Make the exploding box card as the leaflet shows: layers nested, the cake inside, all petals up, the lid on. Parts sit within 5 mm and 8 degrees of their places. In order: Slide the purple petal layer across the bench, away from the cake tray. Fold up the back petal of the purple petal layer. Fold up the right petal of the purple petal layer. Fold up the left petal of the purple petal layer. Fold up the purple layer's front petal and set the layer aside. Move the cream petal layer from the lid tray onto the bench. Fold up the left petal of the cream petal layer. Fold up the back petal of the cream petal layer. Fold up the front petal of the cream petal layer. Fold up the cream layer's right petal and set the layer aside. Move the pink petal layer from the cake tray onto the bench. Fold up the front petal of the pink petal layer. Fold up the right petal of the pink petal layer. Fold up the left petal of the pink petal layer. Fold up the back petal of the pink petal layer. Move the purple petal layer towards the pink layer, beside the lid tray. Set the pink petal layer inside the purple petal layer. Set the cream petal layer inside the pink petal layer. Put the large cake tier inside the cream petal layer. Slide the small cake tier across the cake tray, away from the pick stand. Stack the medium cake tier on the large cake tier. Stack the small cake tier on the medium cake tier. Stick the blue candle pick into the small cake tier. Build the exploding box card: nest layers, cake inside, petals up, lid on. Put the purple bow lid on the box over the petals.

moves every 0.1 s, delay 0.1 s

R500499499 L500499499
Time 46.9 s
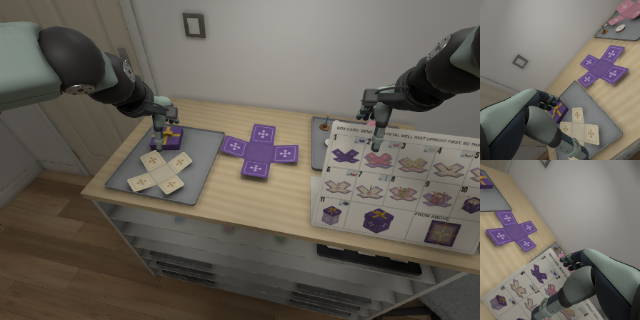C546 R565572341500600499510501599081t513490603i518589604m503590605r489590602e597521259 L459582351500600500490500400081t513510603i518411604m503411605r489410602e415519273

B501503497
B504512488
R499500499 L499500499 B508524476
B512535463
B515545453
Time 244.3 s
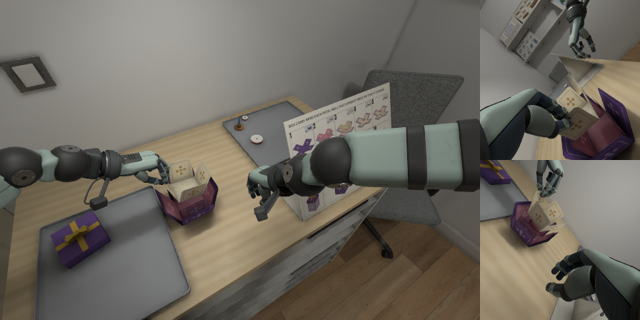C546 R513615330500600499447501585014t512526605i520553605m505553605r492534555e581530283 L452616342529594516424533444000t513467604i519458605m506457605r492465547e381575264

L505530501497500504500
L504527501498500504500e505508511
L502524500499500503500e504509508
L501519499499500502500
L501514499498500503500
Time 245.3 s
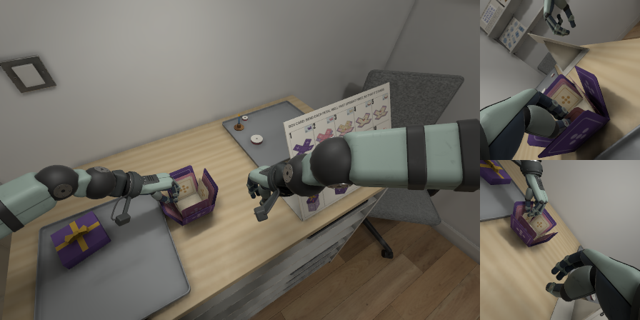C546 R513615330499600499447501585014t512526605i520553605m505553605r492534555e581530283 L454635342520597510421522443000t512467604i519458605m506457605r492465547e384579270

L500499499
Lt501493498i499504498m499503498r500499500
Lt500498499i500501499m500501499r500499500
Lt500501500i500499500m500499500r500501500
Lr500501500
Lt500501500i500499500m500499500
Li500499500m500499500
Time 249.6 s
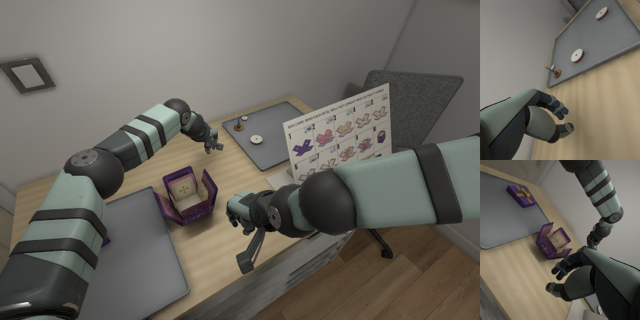C546 R503610309500600500437500578014t512526605i520553605m505553605r492534555e576522278 L474636397490599503471500404015t512474604i520447605m506447605r492466555e440575313

L503500500 B522467506
B528458507
B533451509
B536448510
B537447510
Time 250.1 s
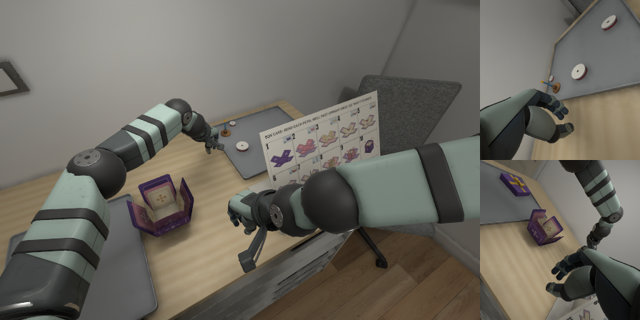C546 R503611309500600499437500578014t512526605i520553605m505553605r492534555e574522277 L473637397489599503471500404015t512474604i520447605m506447605r492466555e439575313

B536448509
B534451509
B529458507
B523466506
B516476504
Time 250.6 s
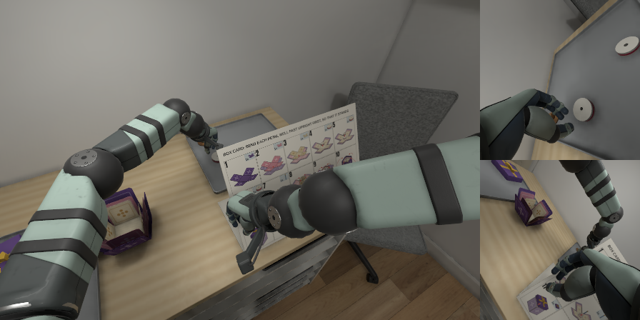C546 R502611308499600499437500578014t512526605i520553605m505553605r492534555e571522275 L472637396489599503471499404015t512474604i520447605m506447605r492466555e435575311

B509487503
hold
hold
hold
hold
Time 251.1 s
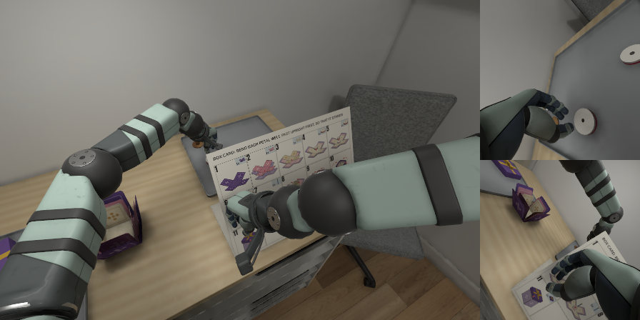C546 R503610308500600500437500578014t512526605i520553605m505553605r492534555e575522277 L473636396490599503471500404015t512474604i520447605m506447605r492466555e439575313

hold
hold
hold
hold
hold
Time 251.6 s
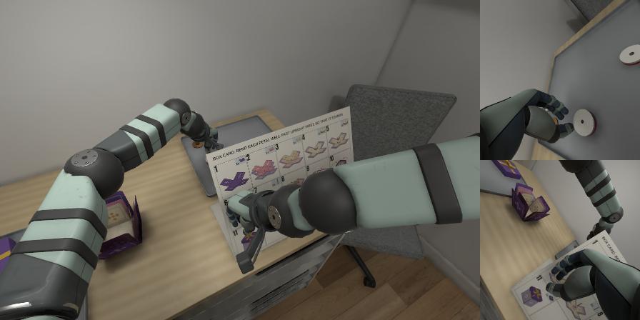C546 R503610308500600500437500578014t512526605i520553605m505553605r492534555e574522277 L473637396489599503471500404015t512474604i520447605m506447605r492466555e438575313

hold
L501500498t500503500i500497500m500497500
L501502498t500506500i500494500m500494500
L501504498t500509500i500491500m500491500
L500505498t500511500i500489500m500489500
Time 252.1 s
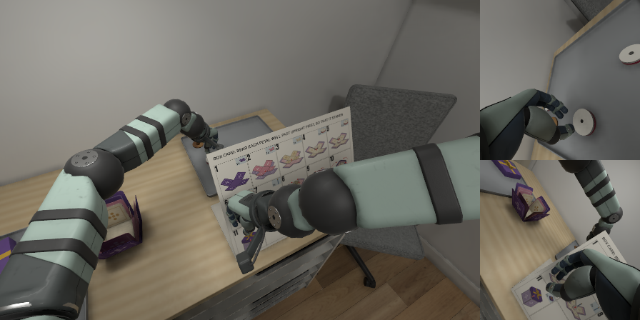C546 R503610309500600500437500578014t512526605i520553605m505553605r492534555e574522277 L473638396489599503471500404028t512481604i520440605m506440605r492466555e439576313

L501505498t500512500i500488500m500488500
L501505498t500512500i500488500m500488500
L501505499t500510500i500491500m500491500
L501505499
L501505498
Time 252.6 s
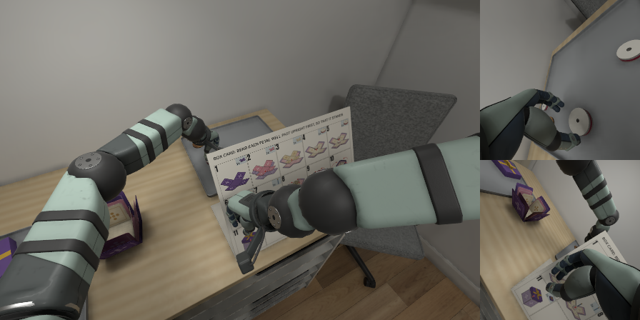C546 R503610309500600500437500578014t512526605i520553605m505553605r492534555e574522277 L474641396489599503471500404056t512495604i520427605m506427605r492466555e439577313

L501505498
L501505498
L501506498
L501509498
L501512498
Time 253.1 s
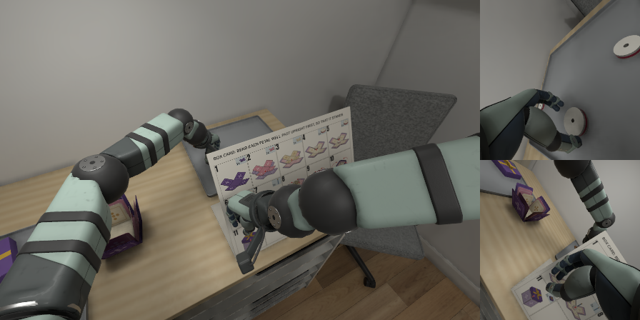C546 R503610309500600500437500578014t512526605i520553605m505553605r492534555e574522277 L474645396489599503471500404057t512496604i520426605m506426605r492466555e440579313

L500512498
L500509498
L500504499
hold
hold
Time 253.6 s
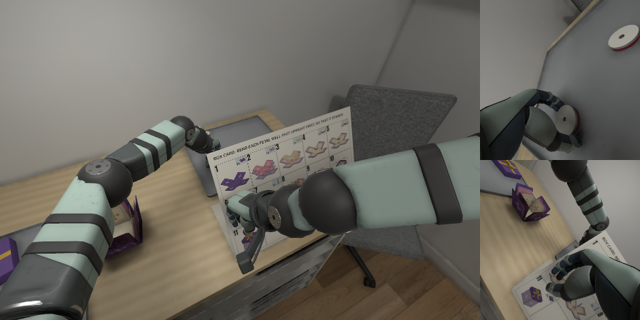C546 R503610309500600500437500578014t512526605i520553605m505553605r492534555e574522277 L474649396489599503471500404057t512496604i520426605m506426605r492466555e440581313

hold
Lt500495500i500504500m500504500
Lt500493500i500505500m500505500
Li500505500
Lt500495500i500505500m500505500
Lt500496500i500505500m500505500
Lt500496500i500505500m500505500
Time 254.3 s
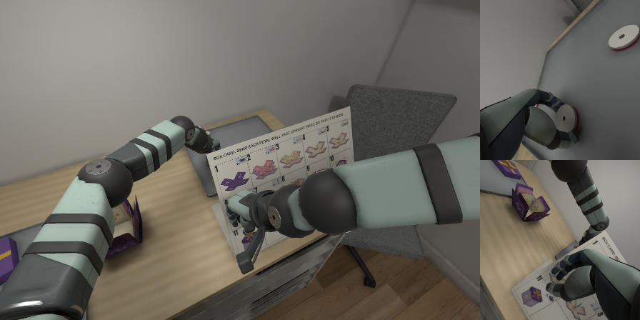C546 R503610309500600500437500578014t512526605i520553605m505553605r492534555e574522277 L474649396489599503471500404043t512489604i520433605m506433605r492466555e440581313

Lt500501500i500499500m500505500
Lt501499500i500501500m500501500
Lt501494500i500502500m500502500r500500499
Lt501491499i500504500m499502499r500500497
Lt500491499
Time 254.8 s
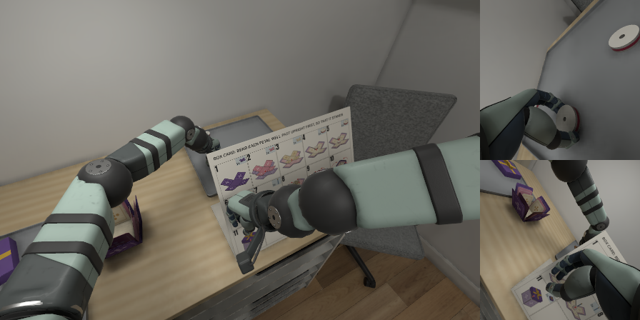C546 R503610309500600500437500578014t512526605i520553605m505553605r492534555e574522277 L474649396489599503471500404042t513488605i520434605m506435606r492466554e440581313

Li500505499m500504499
Lr500500498
Lr500500498
Lr500500498
L501496498
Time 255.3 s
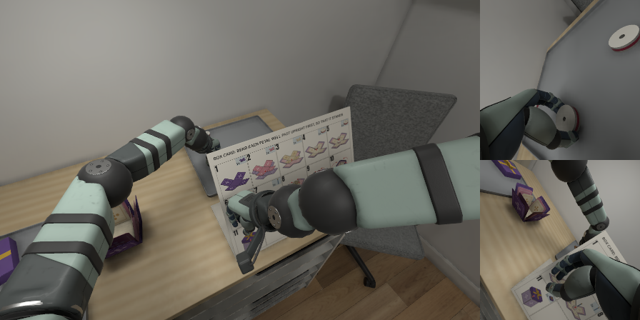C546 R503610309500600500437500578014t512526605i520553605m505553605r492534555e574522277 L474649396489599503471500404041t512488604i520434605m506435605r492466551e440581313

L501491498r500499498
L498484495
L493478489
L484476479
L474478468500501500500e451492488
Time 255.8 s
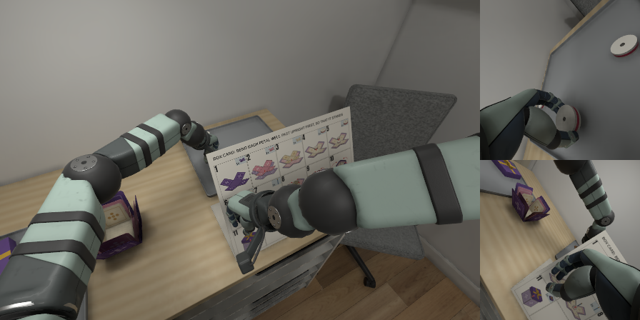C546 R503610308500600500437500578014t512526605i520553605m505553605r492534555e574522277 L471641392489599503471500404041t512488604i520435605m506435605r492465549e432576311

Re504507506 L474485468
Re510517513 L486492482500501500500
Re514525519 L498498495
Re514529520
Re512530519
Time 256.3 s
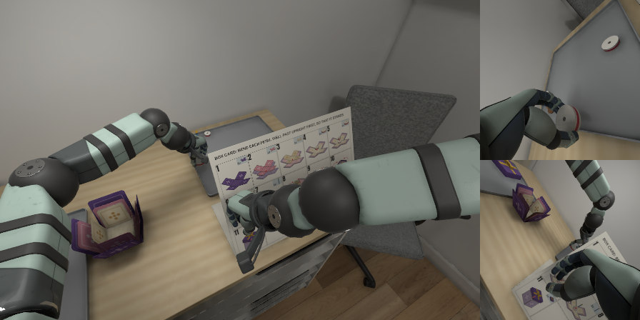C546 R503611309500600499437500578014t512526605i520553605m505553605r492534555e579530283 L465637384489599504470500405041t512488604i520435605m506435605r492465549e421575307

Re509531518
Re506530517 L498498496
R496499499 L488493483
R491498502 L474488467500501500500
R477496501500501500500 L464484456500502500500
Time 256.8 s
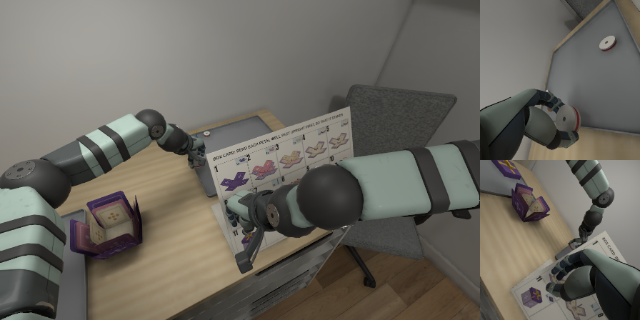C546 R501610309500600499437500578014t512526605i520553605m505553605r492534555e579540289 L460635378489599504469500405041t512488604i520435605m506435605r492465549e412574303

R462493498500502500500 L461483453
R452494498500503500500 L462482453500502500500e458497465
R451496501500504500500 L463483453499502500500
R457504512 L464484454499502500500
R464512526501502501500 L465483455
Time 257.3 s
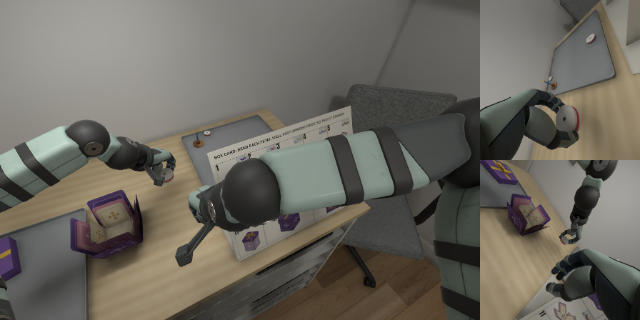C546 R480608311501600499441501581014t512526605i520553605m505553605r492534555e557537292 L442626354490599504466500406041t512488604i520435605m506435605r492465549e391571283

R469519537500502501500 L465485454500502500500
R471521542500502500500e469529512 L465488454
R471521543500502500500e468531510 L464493454499502500500
R472521540e466528505 L464496455
R478517533501502501500 L471497462500501500500
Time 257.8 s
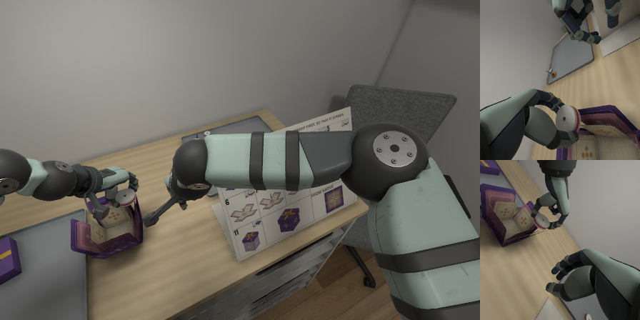C546 R463620332500600498444502583014t512526605i520553605m505553605r492534555e540550296 L423622330490599504463500407041t512488604i520435605m506435605r492465549e379574254

R485511523 L480497473500501500500
R494505512 L491498485
R500502504
L501499499
R501499499
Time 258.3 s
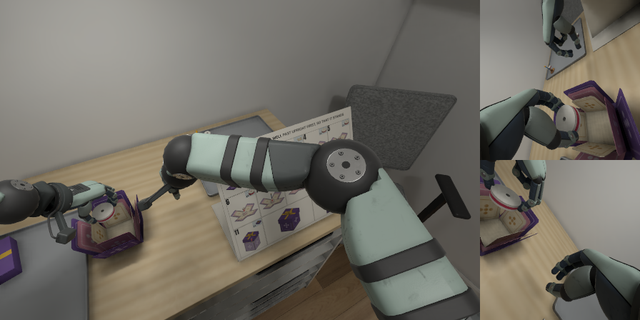C546 R459623338500600499445500583014t512526605i520553605m505553605r492534555e534554296 L418621323490599504462500407041t512488604i520435605m506435605r492465549e378575244

hold
hold
hold
R501499498
hold
hold
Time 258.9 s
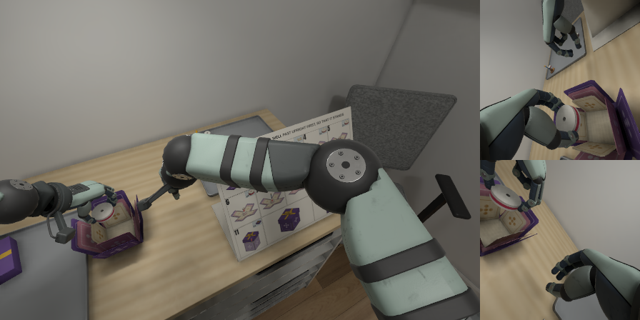C546 R458623338500600499445500583014t512526605i520553605m505553605r492534555e534553296 L417621323490599504462500407041t512488604i520435605m506435605r492465549e378575244

hold
L501507499
L500515499
L500526499
L500533499
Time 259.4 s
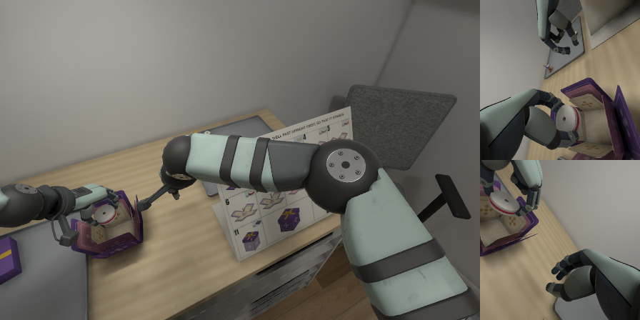C546 R458623338500600499445500583014t512526605i520553605m505553605r492534555e534553296 L417627323490599504462500407041t512488604i520435605m506435605r492465549e378576243

L500537499
L501535499e499498500
L501533499
L501529499
L501520499
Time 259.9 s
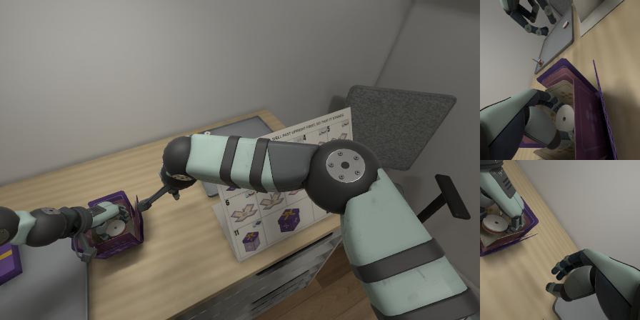C546 R458623338500600499445500583014t512526605i520553605m505553605r492534555e534554296 L417647323490599503463499407041t512488604i520435605m506435605r492465549e378577243

L501513499
L501507498
L501503499
hold
R501499499
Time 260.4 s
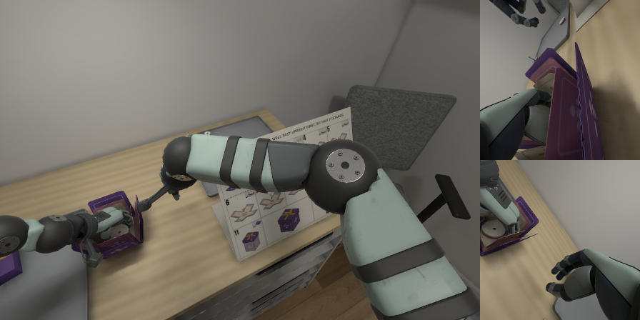C546 R458623338500600499445500583014t512526605i520553605m505553605r492534555e534554296 L417650324490599504463500407041t512488604i520435605m506435605r492465549e378577244

hold
Lt502492499i499503500r500499499
R502499498 Lt501494499m500503499
R505495492 L501500498t500498500i500501500m500501500r499500500
R510491484500499500500 L501499498t500501500i501500500m500499500r500501501
R518485473 Li500499500
R527481464500499500500 Lt500501500i500499500m500499500
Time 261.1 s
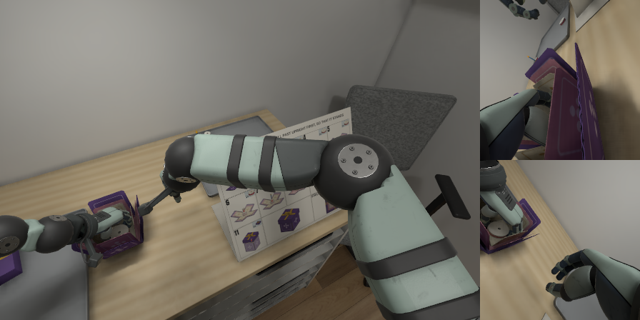C546 R462620332500600499444501583014t512526605i520553605m505553605r492534555e540550296 L417649323490599504463500407043t512490604i520434605m506435605r491465549e378577244

R531478458500498500500e532481498 Li500498500m500498500
R532478456500498500500e531482496 L501498499t500503500i500496500m500497500
R532479457500498500500e529482494 L500494499i500496500m500497500
R534481461500498499500e530482492 L500488499t500502500m500497500r500500501
R539488473500498499500e536490494 L500477499t501500500i500499500r500501503
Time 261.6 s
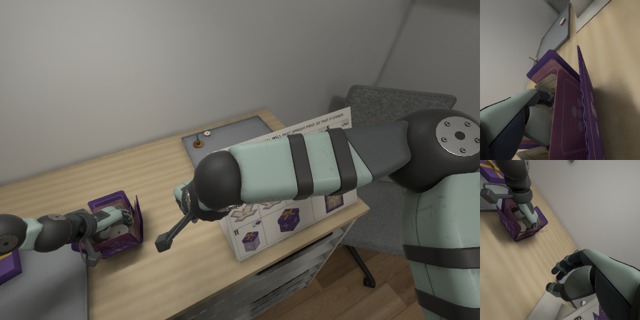C546 R479609312500600500441500581014t512526605i520553605m505553605r492534555e556540294 L417647323490599504463500407049t512492604i520430605m506431605r492465549e378577243

R544495486500497500500 L501467499r500501505
R548502497499497500500 L501459499
R548506501499497499500 L500456500500499501500r500500503
R538506499 L493460505501494500500r500500502
R524503495500499500500 L484468511503488500500
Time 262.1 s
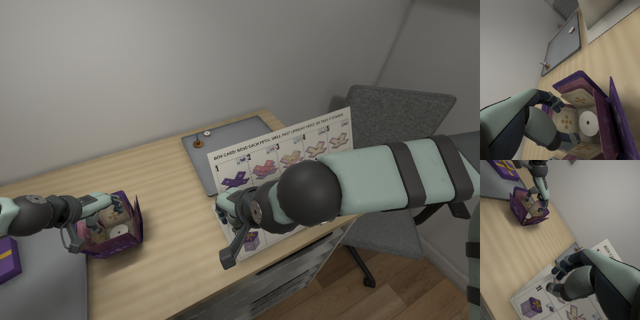C546 R500610309500600499438500578014t512526605i520553605m505553605r492534555e579541291 L415628324490599504465501406050t513492604i520430605m506430605r492466555e377576242

R511501495500499500500 L471481520506479499500
L462490528508472499500
L458495532508469499500
L459496533508468500500
L460497533509468502500
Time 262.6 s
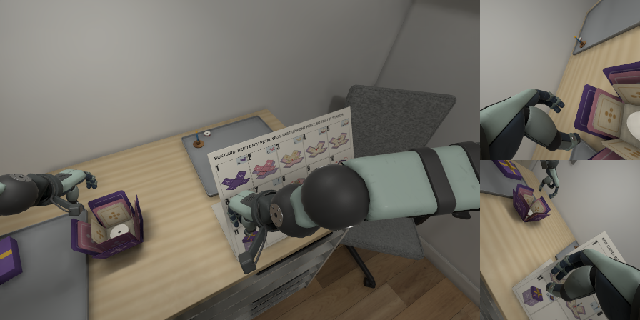C546 R504610308500600499437501578014t512526605i520553605m505553605r492534555e583542290 L397622338488599511512513402050t513492604i520430605m506430605r492466555e378575248

R502499499 L460498532509468503500
L460499532508468504500
L462499530508470504500
L470499524506476504500
L479499516504483503500
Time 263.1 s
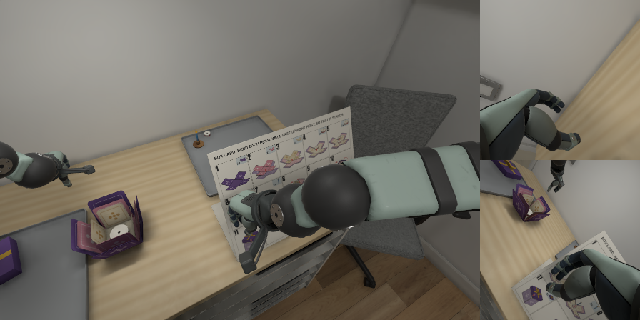C546 R504610308500600499437501578014t512526605i520553605m505553605r492534555e583542289 L375621355474595514560528425050t513492604i520430605m506430605r492466555e382573264

L490499507502491502500
L497499501
L501499499501500500500
hold
hold
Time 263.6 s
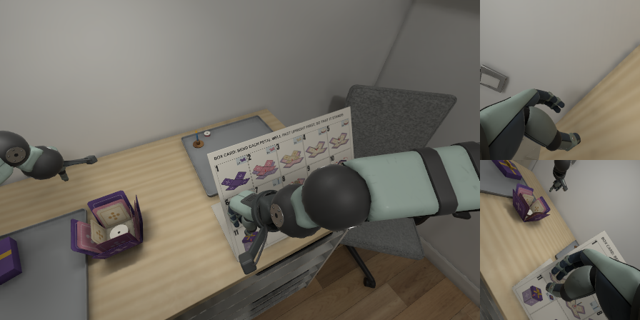C546 R504610308500600499437500578014t512526605i520553605m505553605r492534555e583541290 L373622356473595515564529429050t513492604i520430605m506430605r492466555e383573268

hold
hold
R502500499
R502500500 L502498499
hold
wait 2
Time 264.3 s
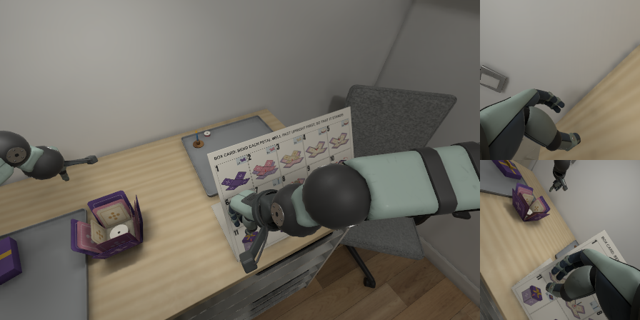C546 R504610309500600499437501578014t512526605i520553605m505553605r492534555e583542290 L373621356473595515564529429050t513492604i520430605m506430605r492466555e383573268

B500500499
B502498492
B505495477
R502500499 B508492461
B511489446
B514486436
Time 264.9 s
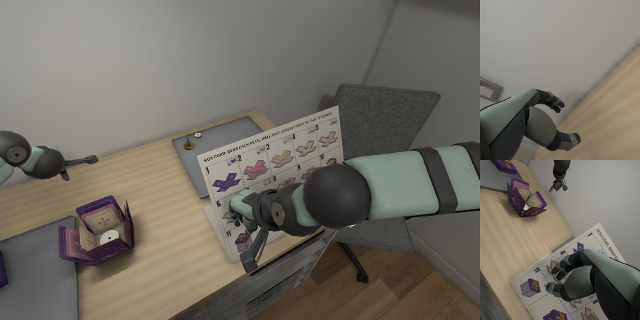C546 R504610309500600499437501578014t512526605i520553605m505553605r492534555e587542289 L374622357473595515564529429050t513492604i520430605m506430605r492466555e386573272

B515484429
B515483427
B515484428
B513486435
B511488443
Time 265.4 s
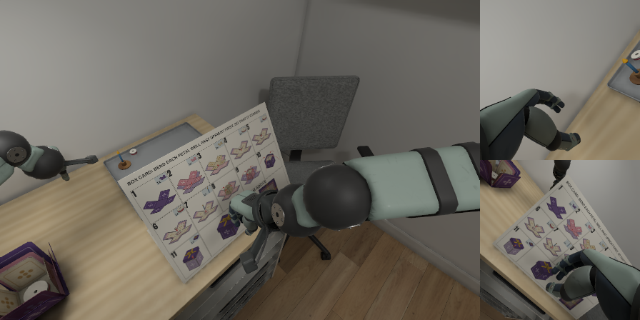C546 R504610308500600499437500578014t512526605i520553605m505553605r492534555e583542289 L373621356473595515564529429050t513492604i520430605m506430605r492466555e382573268

B509491457
B506494473
B502498489
hold
hold
